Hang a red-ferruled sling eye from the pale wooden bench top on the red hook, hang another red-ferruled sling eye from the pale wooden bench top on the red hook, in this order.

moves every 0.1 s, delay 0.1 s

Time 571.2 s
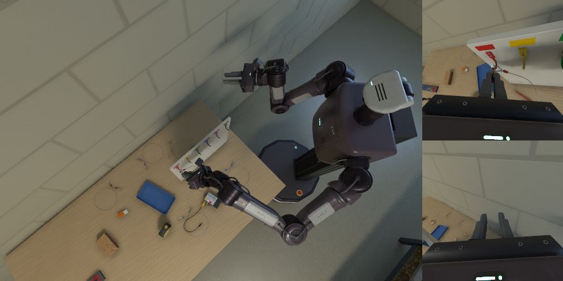C574 R512724385408534519520500598022e588782384 L467769290429566522562545564005e576743232

L501503501
L501500501
hold
hold
hold
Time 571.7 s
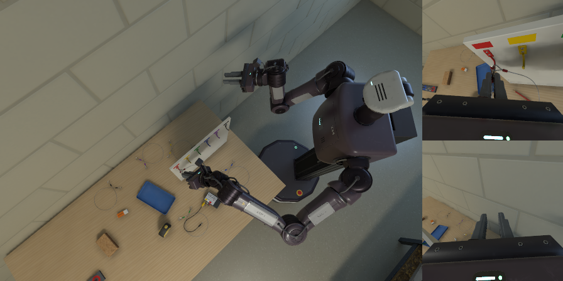C574 R512724385408534519520500598022e588782384 L467771290429566522562545564005e576743232

hold
hold
hold
L502498501500500500518
hold
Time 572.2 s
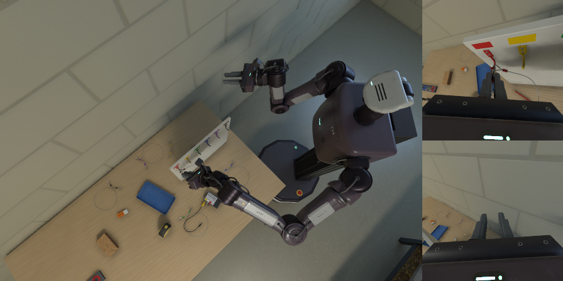C574 R512724385408534519520500598022e588782384 L467771290429566522562545564005e576743232

hold
hold
hold
hold
L506497497
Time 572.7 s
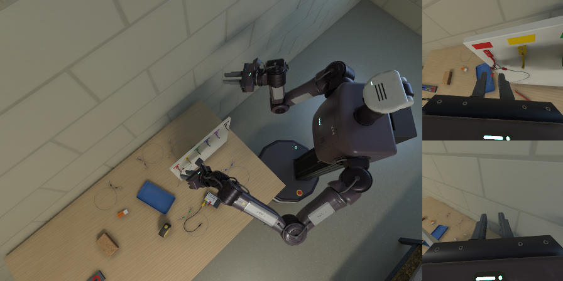C574 R512724385408534519520500598022e588782384 L467771290429566522562545564023e576743232

L514492492
L523486487
L529482482
L532482480
L531482481
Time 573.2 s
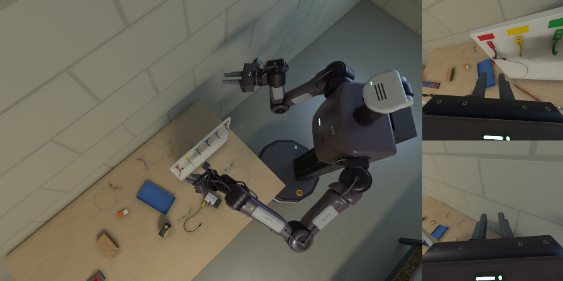C574 R512724385408534519520500598022e588782384 L477764283428566522562545564023e584741222

L525485485
L518489489
L511493495
L505496499
hold
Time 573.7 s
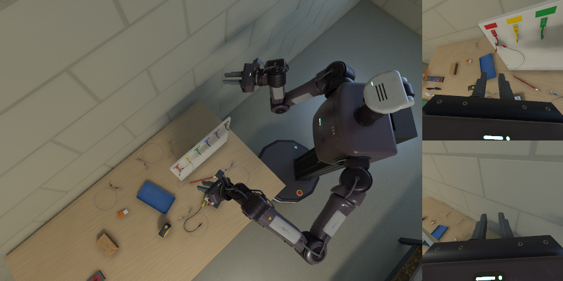C574 R512724385408534519520500598022e588782384 L487759276428566522562545564023e590739217

hold
hold
L502499501
hold
hold
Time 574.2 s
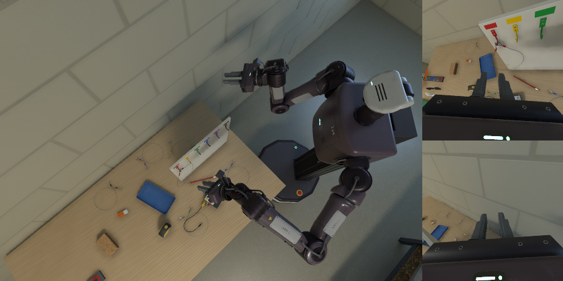C574 R512724385408534519520500598022e588782384 L487758276429566522562545564023e590739217

hold
hold
hold
hold
hold
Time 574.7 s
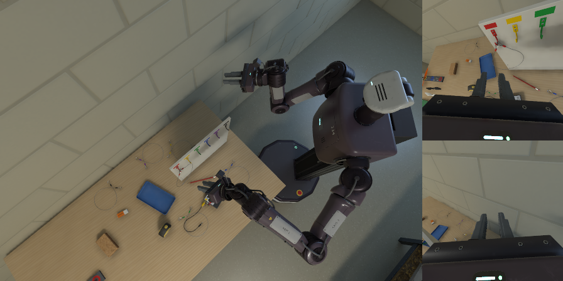C574 R512724385408534519520500598022e588782384 L487759276429566522562545564023e590739217

hold
hold
hold
hold
hold
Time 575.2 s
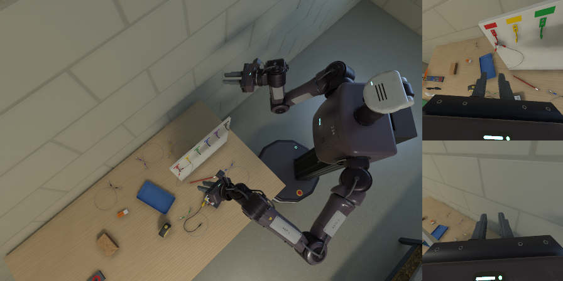C574 R512724385408534519520500598022e588782384 L487759276429566522562545564023e590739217

hold
hold
hold
hold
hold
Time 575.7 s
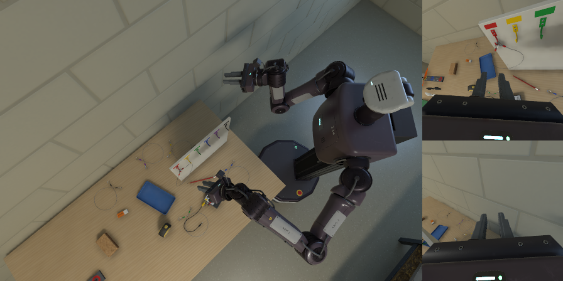C574 R512724385408534519520500598022e588782384 L487759276429566522562545564023e590739217

done
